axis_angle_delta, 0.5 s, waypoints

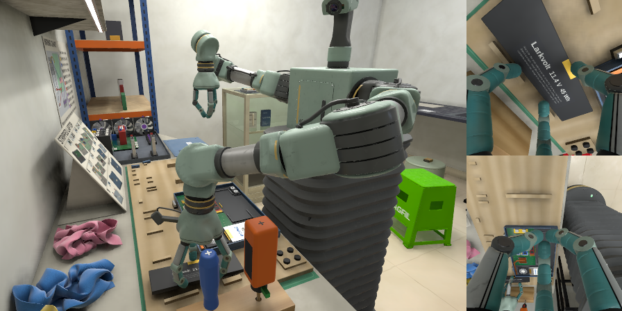R 351 -287 276, 0 0 -100, -87 49 0, 5, tips 0 -10 147, 9 5 147, -10 6 147. L 537 208 40, 6 1 -100, -1 -100 -1, 72, tips 0 47 147, 36 -22 147, -36 -22 147. Base. Camera 651 671 467, -37 -87 -33, -92 39 0

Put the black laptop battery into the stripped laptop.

right position: 0.0 0.0 0.0; gripper: 0.6; thumb: 0.0 0.0 0.0; index: 0.0 0.0 0.0; middle: 0.0 0.0 0.0
left position: 0.0 0.0 -0.7; rotation: 0.20 0.98 -0.06 0.1; gripper: 4.4; thumb: 0.0 -1.7 -0.3; index: -1.7 1.1 -0.6; middle: 1.8 1.1 -0.5
base: 0.0 0.0 0.0
